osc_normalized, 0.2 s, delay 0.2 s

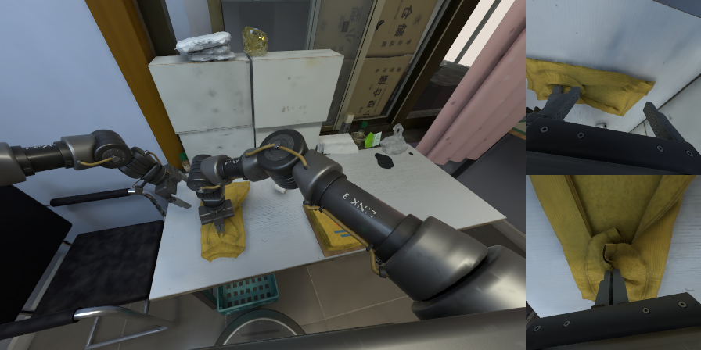R 465 122 33, -14 2 -99, 26 -96 -6, 3. L 584 243 116, 15 -41 -90, 99 14 9, 110. Base. Camera 131 -7 649, 70 -7 -71, -9 -100 0

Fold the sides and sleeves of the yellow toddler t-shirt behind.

[0.004, 0.006, -0.016, 0.006, -0.001, 0.000, 1.00, 0.000, 0.000, 0.000, 0.000, 0.000, 0.000, -1.00, 0.000, 0.000, 0.000]
